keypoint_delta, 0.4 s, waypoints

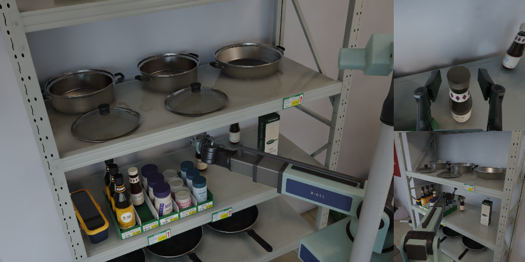R -26 902 1456, -18 28 94, 98 0 18, 62. Base. Camera 1075, -2 51 86, 100 5 0

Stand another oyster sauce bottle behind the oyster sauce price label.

R499502507518500503483500496
